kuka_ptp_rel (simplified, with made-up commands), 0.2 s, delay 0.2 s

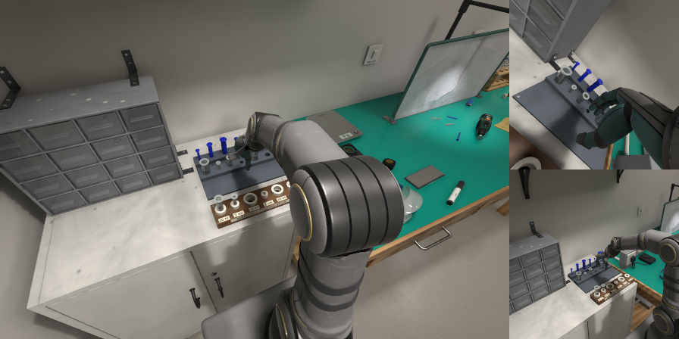R joints 12 3 1 115 15 27 -22, 495 -55 107, 0 0 -100, 100 -1 0, 44, tips 13 12 105, 20 68 105, 5 68 106. Torso joints 537. Base. Head -24 46. Camera 13 126 603, 63 -28 -72, -41 -91 0

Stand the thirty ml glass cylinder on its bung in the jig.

PTP_REL {A1 1.82, A2 6.71, A3 -0.01, A4 -8.47, A5 1.01, A6 2.20, A7 -1.97}
GRIP(43.7)
